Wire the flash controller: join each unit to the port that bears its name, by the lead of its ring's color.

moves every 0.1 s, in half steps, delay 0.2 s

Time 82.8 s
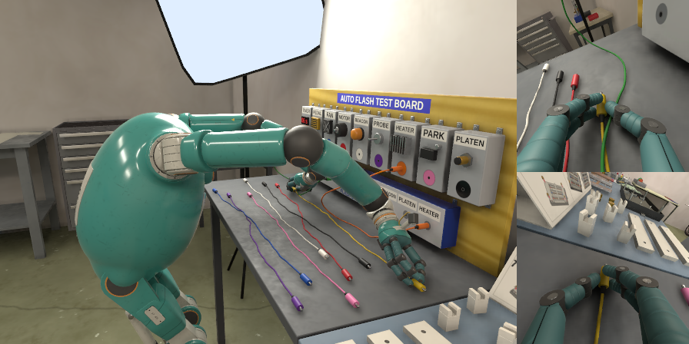C515 R586610433519552417416465459006t500488645i512507646m488515647e523537449 L536611605476552582594534506006t500512644i512493646m488484647e494542589

Rt500527483i500480488m500473486 Lt500497499i500503498m500505498
Ri500485491m500471485 Lt500485493i500512493m500515494
Rt500524485 Lt500475486i500519488m500523490
Rt500523486 Lt500472483i500520488m500526488
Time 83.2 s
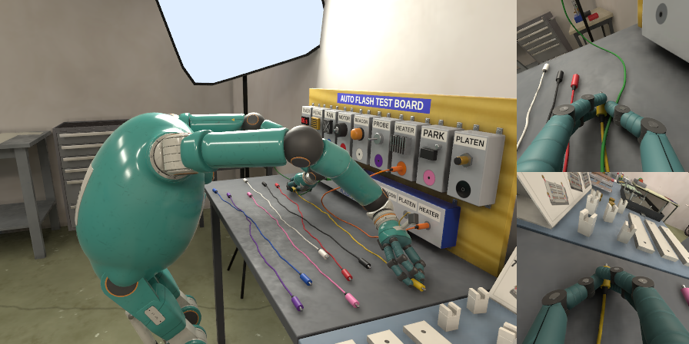C515 R586611433518552417416465459000t500493643i512498642m488515647e523537449 L536611605476552582594534506003t500511644i512498646m488484647e494542589

hold
R498504500502500500500 L498508498498500502500t500475484
L498506498
R500502500 L496504498
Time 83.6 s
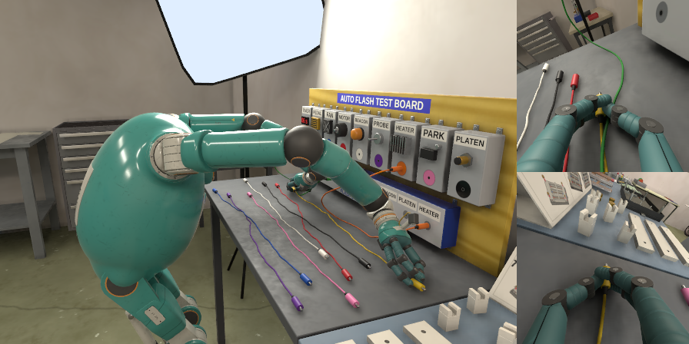C515 R586611433518552417416465459000t500493642i512497641m488515647e523537449 L536611605475553581594535506000t500507643i512504643m488485646e494543589

R500498500 L498500498
R498488502 L498490498
R498478502t500521488i500489494m500472486 L500480498
R498470506t500516492i500493496m500476489 L502470496
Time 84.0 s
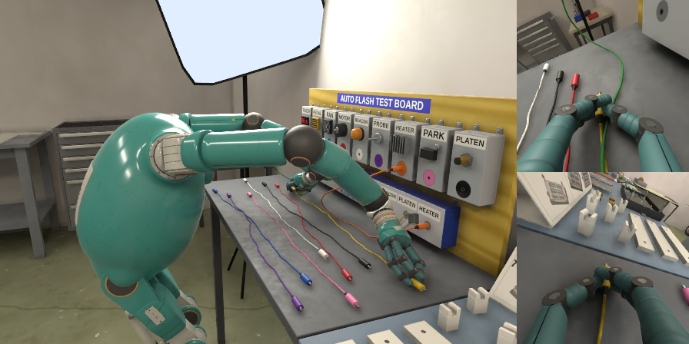C515 R586610433518553417416465459000t500493642i512497641m488515647e523537449 L536611605475553581593535506000t500507642i512504643m488485646e494542589

R499468508t500510496i500498499m500481492 L501466492
R497472508t500507497i500499500m500484493 L503470490
R496482506t500508497i500499500 L501482492
R500492504t500509496 L500492496
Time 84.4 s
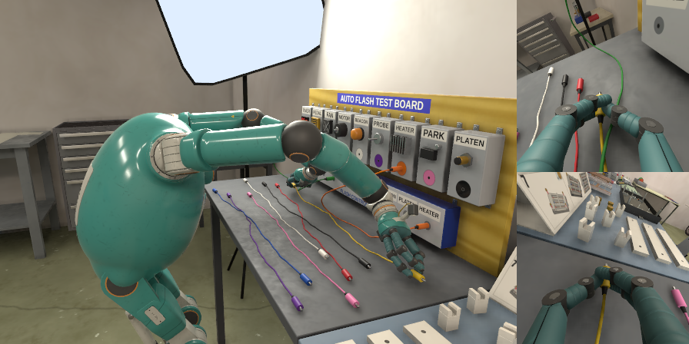C515 R586604434519553417416465459000t500492643i512498642m488514647e522533448 L536605604475553581593535506000t500507642i512504643m488485646e494538590

R500498502
hold
hold
hold
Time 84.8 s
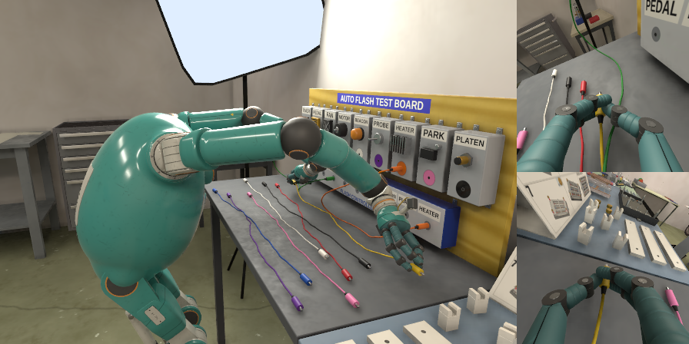C515 R586602435519553417416465459000t500491644i512499643m488514647e521532447 L536603603475553581593535506000t500507642i512504643m488485646e494536589

R494494502500498500500 L500498500500502500500
R488484503500496500500 L500492500500504500500
R478468506502492500500 L500484502500506500500
R467452510502488500500e471458464 L498478502500508500500
R455438515502484500500 L496468500500512500500
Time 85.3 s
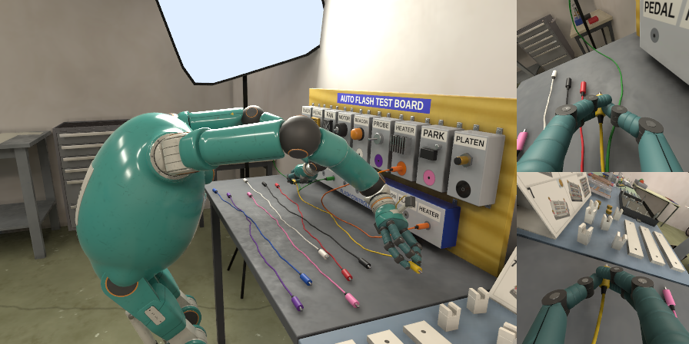C515 R584600435520553418416465458000t500491644i512499643m488514647e520530446 L536602603476553581593535504000t500507643i512504643m488485646e494535589

R449430522504480498500 L498460502500516500500
R446438534504480500500t500512495i500496498m500482493 L496462502498516502500
R450444550504480498500t500515493i500494497m500480492 L498456502500516500500
R455462568502480498500t500518491i500492496m500477490 L498456504500518500500
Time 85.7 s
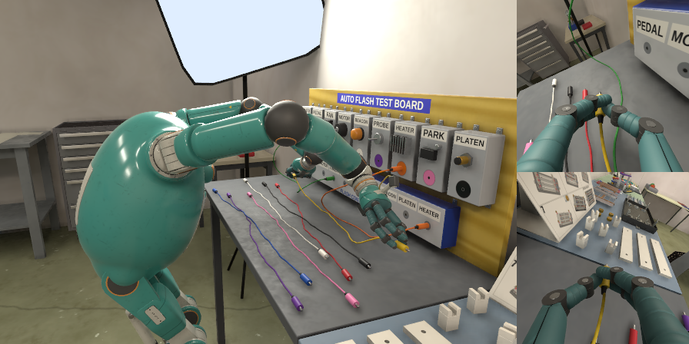C515 R576587439530554422422467447000t500491644i512499643m488514647e511521436 L536595603484553583593535496000t500507643i512504643m488485646e492527592

R462478581502480498500t500520489i500490494m500475488 L498456502500518500500
R465490591504480500500t500523487i500488493m500472486e514482531 L498458502500516500500
R465498597504478500500t500522487i500489493m500473486 L498458504500516500500
R467500601502478498500t500517491i500493496m500476489 L496456504500516502500
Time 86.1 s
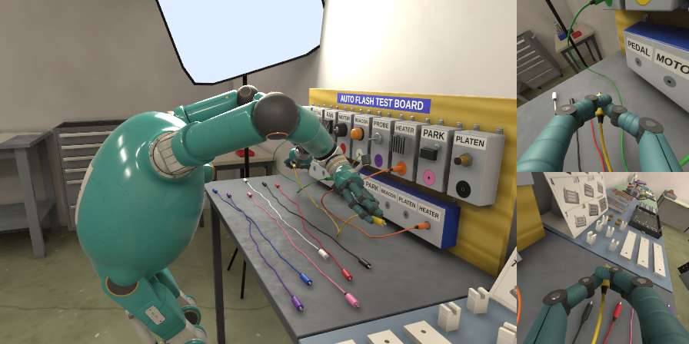C515 R566578453543555429431470434000t500492644i512497642m488514647e507518433 L536585604495553585592536483000t500507643i512504643m488485646e489516595

R467498603504480498500t500510495i500498499m500481492 L496452502500516500500
R465502601504480500500t500509496i500499500m500482493e529484564 L498458502500518500500e475454512
R465502601504478500500e527482568 L498458504500518500500
R467500601504478498500e520470581 L496458502498516500500
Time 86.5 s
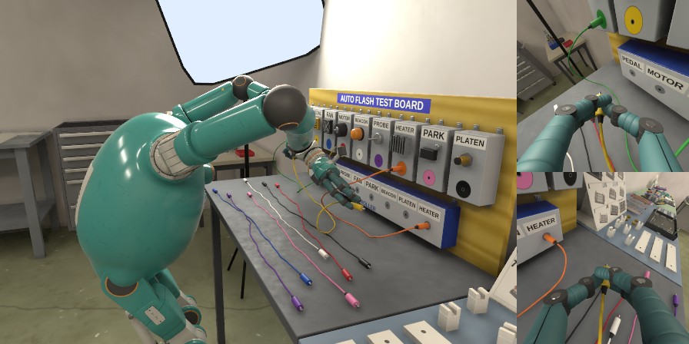C515 R558578475555556439442473423000t500492644i512497642m488515647e513514443 L535576605505553585589536472000t500507643i512504643m488485646e484507599

R467500601504478498500e516470585 L496458502498516500500
R465500601504478498500e511470589 L498458506500516500500
R467500601504478498500e505470592 L498456506500516500500
R467500601504478500500e500478588 L495466510500516502500
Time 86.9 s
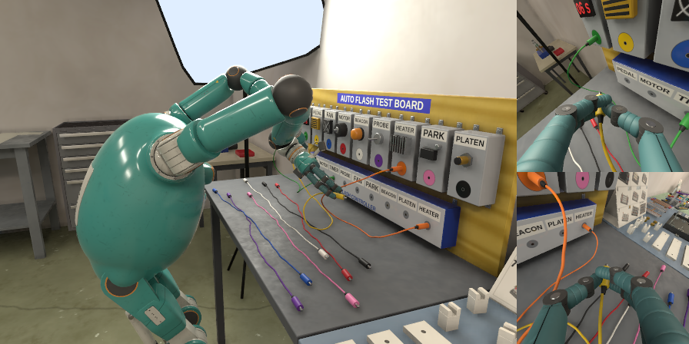C515 R551578497565557450456475414000t500491644i512498643m488514647e518509461 L535567605516554583585535460000t500507643i512504643m488485646e479498602

R467500601504478500500e500488582 L493474519500516502500
R467500599504478498500e498494580 L492480527500518500500
R467500601504478498500 L490488533500518500500e472488554
R467500601504478498500 L489496541500516500500e477502566
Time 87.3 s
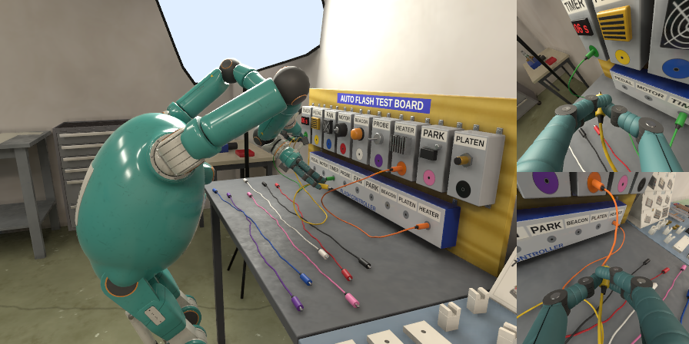C515 R544578520573557463471478407000t500491644i512498643m488514647e519504480 L535559608526554580579536450000t500507643i512504643m488485646e472492608

R467500601504478498500 L487496545500516500500e473504566
R467500601504478498500 L487498543500516500500e469506566
R469500599504478500500 L487498541500516500500e469512568
R473500600504476498500 L487498543500516500500e463508565
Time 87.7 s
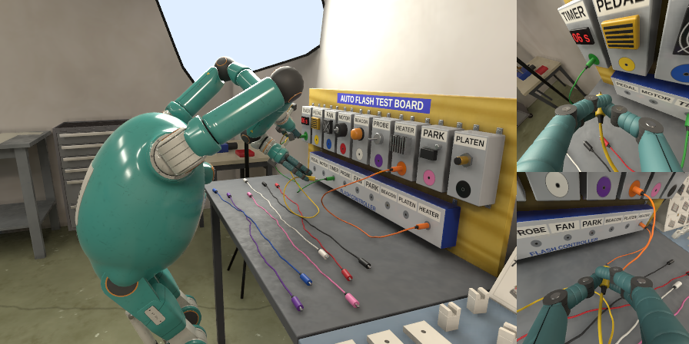C515 R536578542579556477486481403000t500491644i512498643m488514647e517504498 L533557616537554576572536440000t500507643i512504643m488485646e466490621

R479504602504476498500 L487498543500518500500e458506559
R487508601504478498500 L487500543500518500500e457516563
R494508603504478498500t500512494i500496498m500481492 L487498543500516500500e455524566
R498512602504478498500t500515492i500494496m500479490 L487500545500516500500e452524562
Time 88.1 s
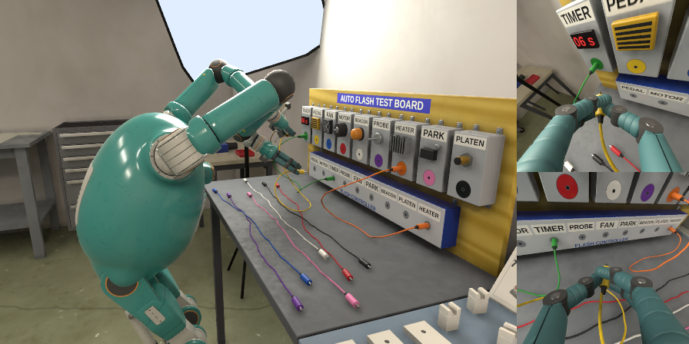C515 R531578564583555492502483401000t500491644i512498643m488514647e513506513 L530556625546554570563536431000t500507642i512504643m488485646e458492635

R502510604504478498500t500512494i500496498m500481492 L489496543500518500500e446520556
R502512604504478498500t500515492i500494496m500479490 L487496543500518500500e444526554
R502514602504476500500t500518491i500492496m500476489 L487500543500516502500e444536556
R502510604504476498500t500521488i500490494m500474487 L487498543500516500500
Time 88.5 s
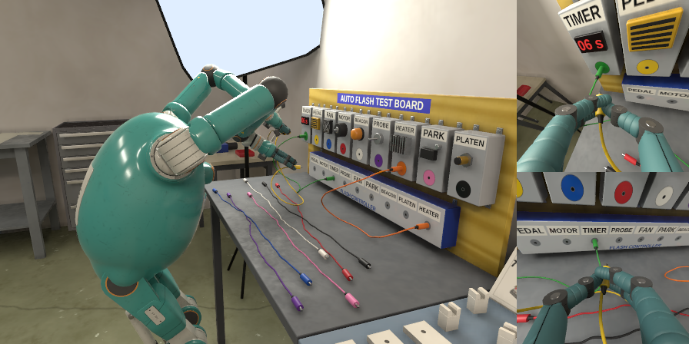C515 R530580588584554507518485403000t500492644i512497642m488514647e508511525 L528556634555554563554535423000t500507642i512504643m488485646e447497648

R504512602504478498500t500523486i500488493m500471485 L487500543500518500500
R511518595504480498500t500526484i500487492m500469484 L487498545500518500500
R520524587504482498500m500469483 L487498545500516500500
R531532572504484498500i500487492 L489498543500516500500
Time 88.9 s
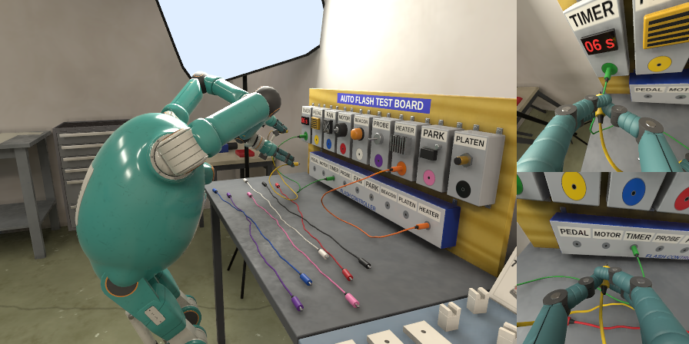C515 R530583611582553522533487407000t500492644i512496642m488514647e504518535 L525555644563554556543535417000t500507642i512504643m488485646e434504659

R542534555502488500500m500468483 L489498543500518500500
R551536536502494500500 L487498543500516500500
R552534524 L487498541500516500500
R541524513 L491498535500514500500
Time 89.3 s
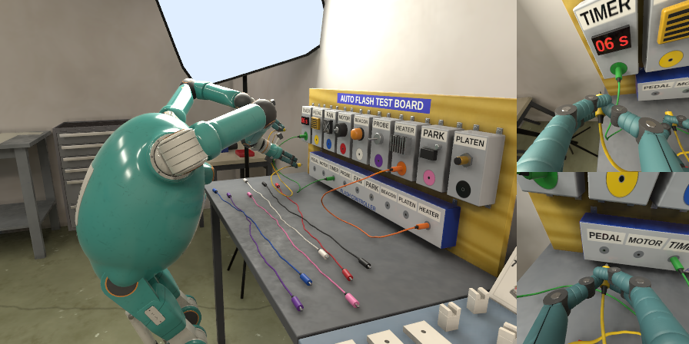C515 R536589628579552532543488411000t500493644i512495642m488514647e501529541 L523555653569555547532535412000t500507642i512504643m488485646e420512666

R529512508 L492498529500510500500
R518506505t500523486i500489493m500470484 L495498518500506500500
R510504503t500518491i500493496m500474487 L497500510500504500500
Rt500512495i500498499m500478491
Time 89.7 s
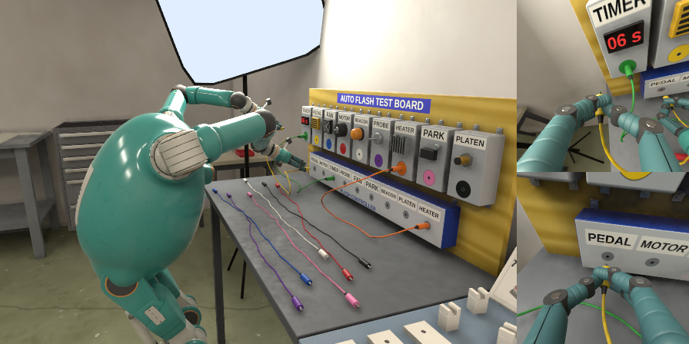C515 R545594632579551533544489411000t500493644i512495642m488514647e501536543 L520555661574555540523536409000t500507642i512504643m488485646e409518669

Rt500509496i500499500m500481492
Ri500499500
hold
hold
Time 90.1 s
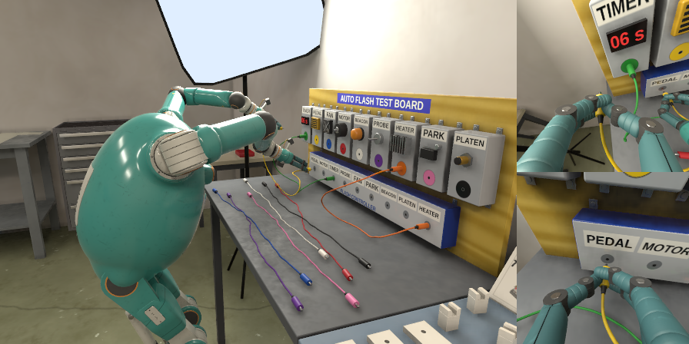C515 R546595632579551533544489411000t500491645i512497642m488514647e501537543 L520555662574555538521535409000t500507642i512504643m488485646e408519669

R504498500
R506498502500500498500
R506498502
R506500502
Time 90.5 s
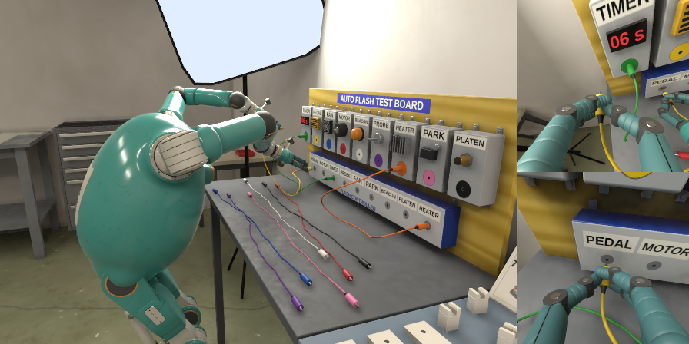C515 R547595632579551533544489411000t500491645i512497643m488514647e501537543 L520555662574555539521536409000t500507642i512504643m488485646e408519669

R508500503
R508500503
R510500503
R514500501
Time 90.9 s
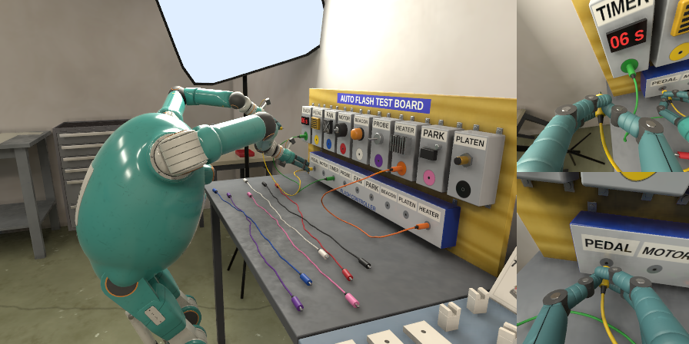C515 R548595633580551533544489411000t500491645i512497643m488514647e501538543 L520555662574555539521536409000t500507642i512504643m488485646e408519669

R514500501
R514498501t500514493i500496497m500479490
R516498501t500517491i500493496m500477489
R518498501t500520489i500491494m500475487
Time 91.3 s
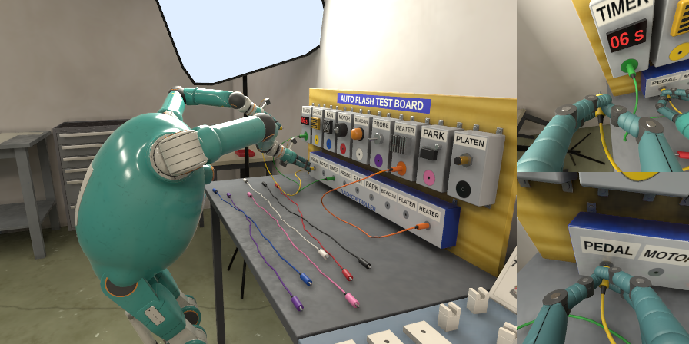C515 R550595633580551533544489411000t500491645i512497643m488514647e501538544 L520554662574554539521536409000t500507642i512504643m488485646e408519669

R524498500t500523487i500490493m500473486
R530498502t500525485i500488492m500470484
R530500502t500526484i500487492m500469483
R528500500t500528482m500472486
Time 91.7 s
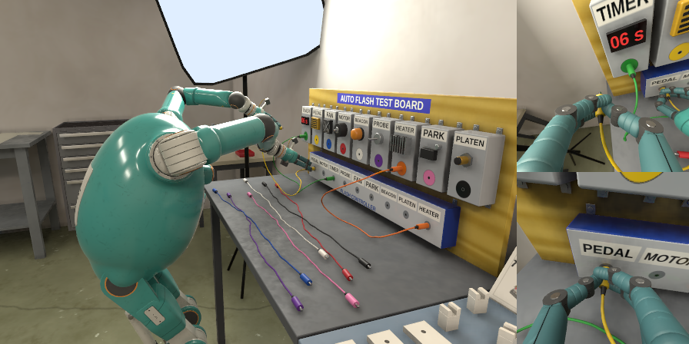C515 R552594634579551533545489411000t500492644i512495641m488513647e501539544 L520554662574554539521536409000t500507642i512504643m488485646e408519669

hold
hold
hold
R514500499t500514493i500494497m500485495
R504500498500500500500t500499500i500499500m500499500
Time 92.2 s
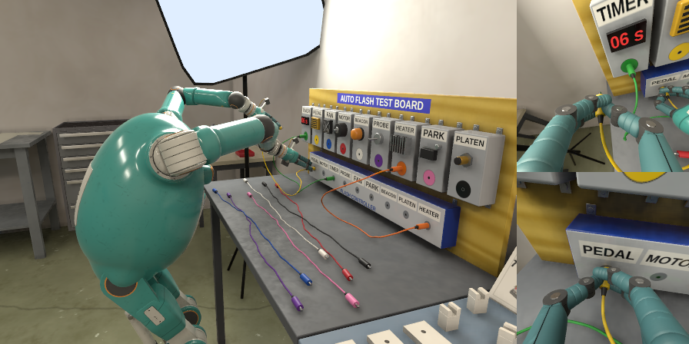C515 R552595634579552533545489411000t500493643i512495641m488514647e501540544 L519554662575554539521536409000t500507642i512504643m488485646e408519669

R502500500t500499500i500501500m500501500
Rt500498500i500503500m500502500
R500500498t500497500i500504500m500503500
R494498496t500493500i500514502m500506499
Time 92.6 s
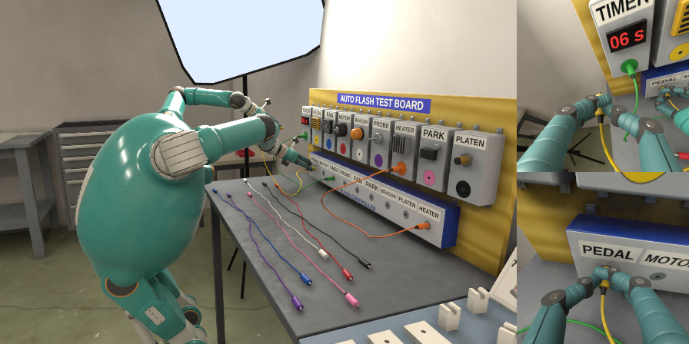C515 R552594634579552533545489411000t500490644i512496642m488516647e501539544 L520555662574555539521536409000t500507642i512504643m488485646e408519669

R488496495t500493501i500518504
R479494493t500494501i500517504m500501499
R469490492t500496501i500511503
R463488491i500507502m500498500
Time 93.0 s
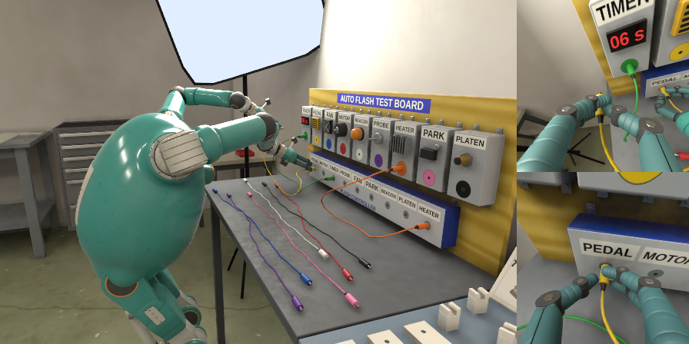C515 R550594633579552533545489411014t500484644i512509644m488521646e502538543 L520555662574555539521536409000t500507642i512504643m488485646e408519669

R459482487
R457474485
R454470481e495456492 L502500496
R456468477 L505502488
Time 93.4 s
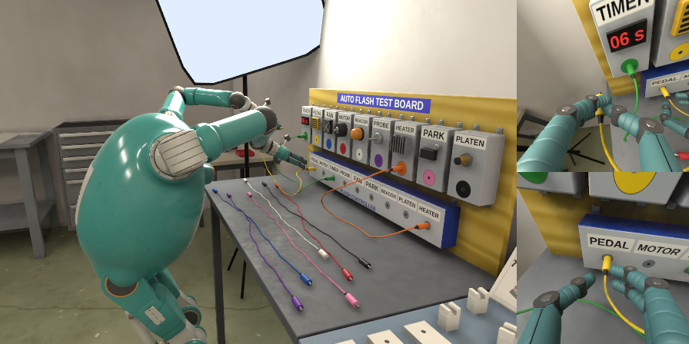C515 R541590630579551534545489411020t500481645i512518646m488519646e502533542 L520555662574555539521536409000t500507642i512504643m488485646e408519669

R463470467500504500500 L510504471
R475474458500506500500 L517506455
R490480447500508500500 L523508434
R501488436500510500500 L528510420
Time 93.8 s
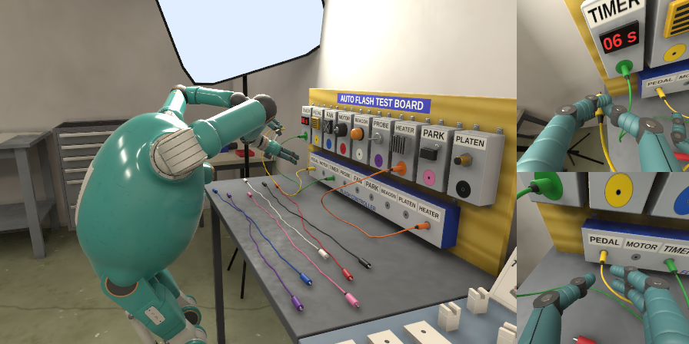C515 R533584624580551532543489411020t500481645i512518646m488519646e502524539 L522555658574555539521535409000t500507642i512504643m488485646e410518669

R509494429498510502500 L531512409498500500500
R513496427498510502500 L535512405
R513496427500512500500 L540514411e593466459
R513494427500512500500 L542514423e589470453
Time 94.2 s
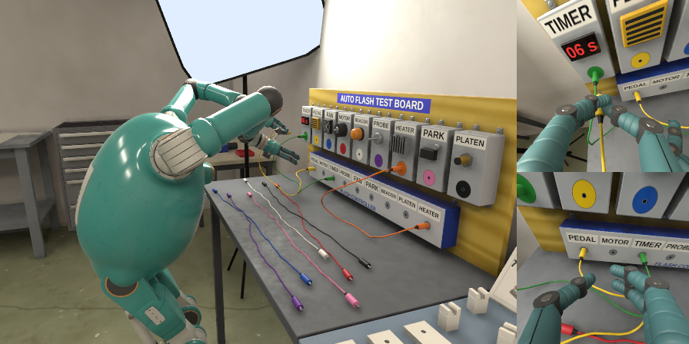C515 R533581610581552527538489408020t500481645i512518646m488519646e506517532 L528558640574555538521535409000t500507642i512504643m488485646e425511665

R511494427500512500500 L550514446
R511494427500512500500 L558514468
R511498429498512500500 L557516490
R511496433498510500500e511480461 L554512504500502500500
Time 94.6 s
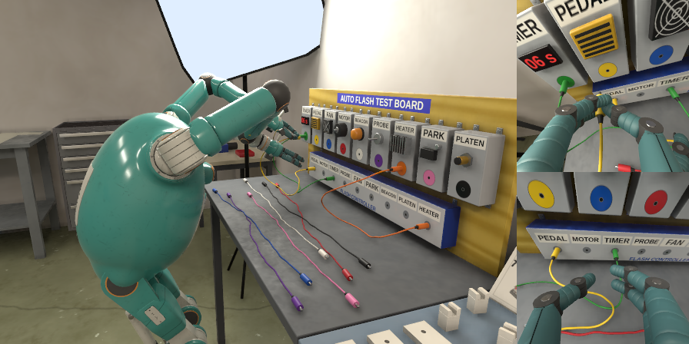C515 R536580593583551520530489405020t500481645i512518646m488519646e511512523 L538561625574555538521535409000t500507642i512504643m488485646e444505656

R510496441500508500500e506480467 L541510511
R507496453500508500500e508488471 L529506510
R506496469500506500500 L517502507
R503500482 L508502503
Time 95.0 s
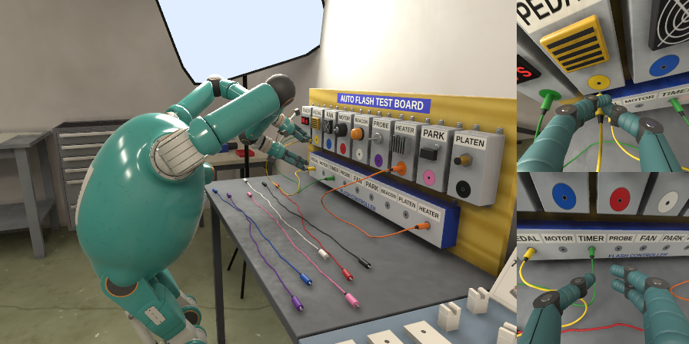C515 R538579579585551514523489403020t500481645i512518646m488519646e514508514 L549563626574555538521535409000t500507642i512504643m488485646e453507652

R501500492 L504500502
hold
hold
R500500500
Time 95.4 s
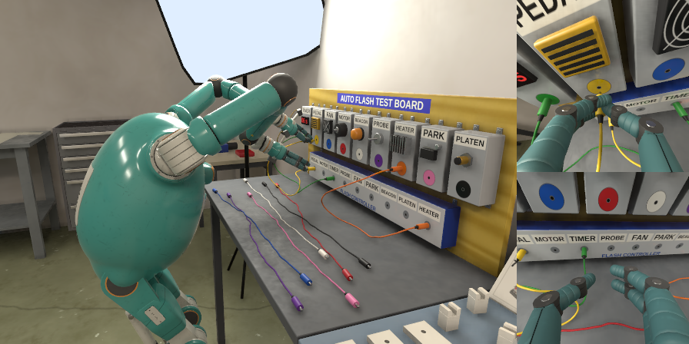C515 R539579576585551513521489403020t500481645i512518646m488519646e515508511 L551564626575555538520535409000t500507642i512504643m488485646e454508652

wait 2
L502500502500498500500
R500500500500502500500 L504498502
L504498502
L504498504500500498500
L506500504
